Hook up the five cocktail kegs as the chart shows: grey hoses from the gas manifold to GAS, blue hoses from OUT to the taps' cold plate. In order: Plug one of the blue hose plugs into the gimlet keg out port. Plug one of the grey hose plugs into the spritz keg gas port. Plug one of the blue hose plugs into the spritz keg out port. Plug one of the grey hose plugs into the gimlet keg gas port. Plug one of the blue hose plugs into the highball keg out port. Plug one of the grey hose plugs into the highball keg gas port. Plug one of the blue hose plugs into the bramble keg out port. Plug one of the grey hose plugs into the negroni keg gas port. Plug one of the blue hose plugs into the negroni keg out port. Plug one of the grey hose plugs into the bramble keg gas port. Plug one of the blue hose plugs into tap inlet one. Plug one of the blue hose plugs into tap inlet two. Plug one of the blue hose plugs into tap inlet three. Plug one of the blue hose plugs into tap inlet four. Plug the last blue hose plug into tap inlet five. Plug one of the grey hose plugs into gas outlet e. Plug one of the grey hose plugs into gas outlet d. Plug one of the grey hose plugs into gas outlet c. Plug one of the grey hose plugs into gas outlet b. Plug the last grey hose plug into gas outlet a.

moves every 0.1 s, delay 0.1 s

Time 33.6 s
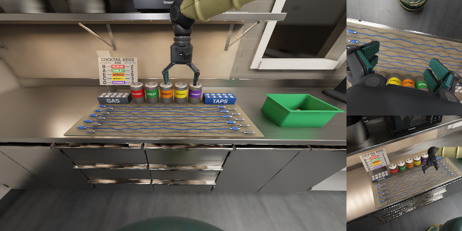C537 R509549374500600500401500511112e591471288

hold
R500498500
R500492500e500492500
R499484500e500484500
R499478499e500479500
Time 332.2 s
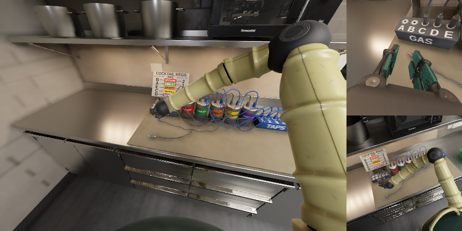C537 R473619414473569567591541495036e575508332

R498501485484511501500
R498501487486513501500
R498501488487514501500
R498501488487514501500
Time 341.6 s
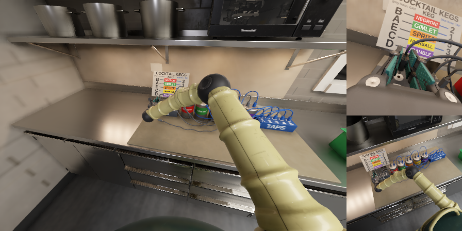C537 R470618462519499598598500481018e538547350

R503505501
R502506501
R500505500
R499504499
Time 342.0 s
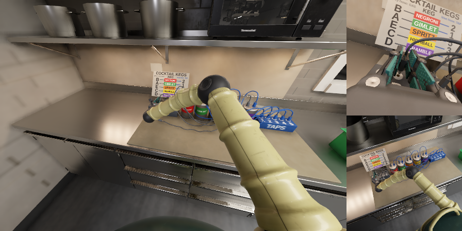C537 R471620462519499598598500481018e538548350

R499504499
R500504500
R500503500
R500504500
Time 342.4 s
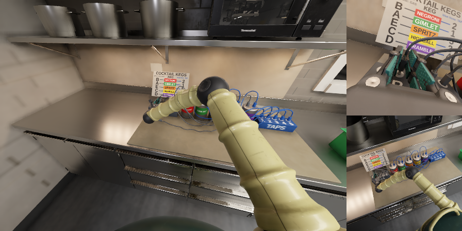C537 R471622462519500598598500481018e538549351

R500507499
R500511500
R500513500
R500512500
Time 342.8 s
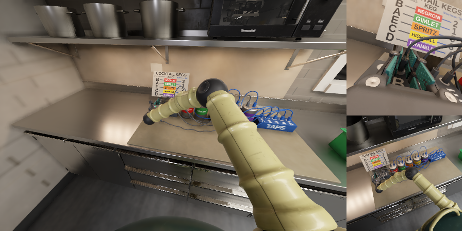C537 R471624462520499598598500480018e537552351

R501514500
R501514501
hold
hold
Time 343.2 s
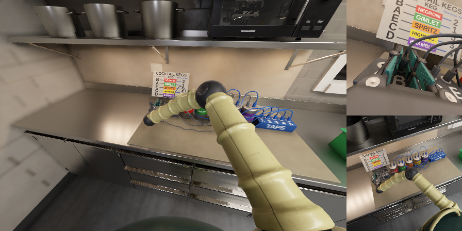C537 R471625463519497598598500481018e537553352

R501505501
R501501501
R501499501
R501498500
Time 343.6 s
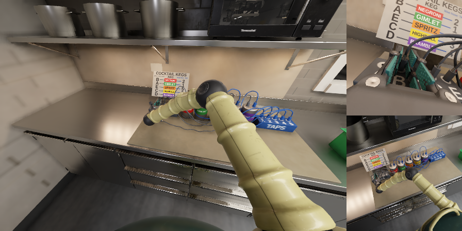C537 R471625462519499598598500481018e538552351

hold
R501498500
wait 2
R501498500500500500511
hold
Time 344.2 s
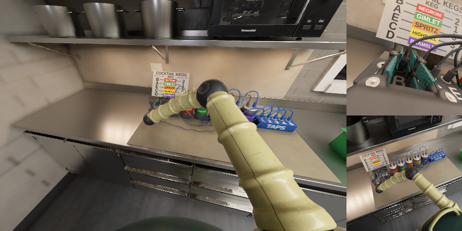C537 R471625462519500598598500481018e538552351

hold
hold
R498500493
R495499481500500501500e499491498
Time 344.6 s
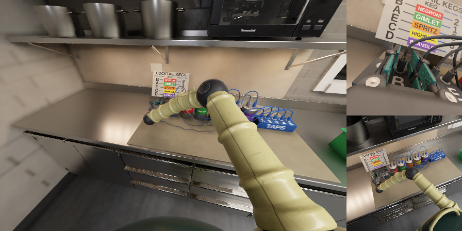C537 R471625462519500598598500481029e538551351

R493498469499497503500e505484497
R491496461496494506500e515477496
R493495462494491508500e525474495
R495494470492489510500
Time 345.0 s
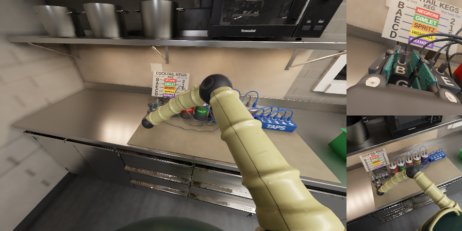C537 R468624448513505599599505487029e544543350

R497495478491488511500
R498495484490488512500
R498495487490489512500
R499495488489489511500
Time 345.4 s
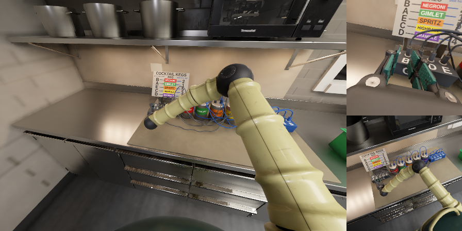C537 R467622439494519598598521502029e560537348

R500496489488489510500
R501495490488489511500e538494494
R501495491487490511500
R501495492486491510500
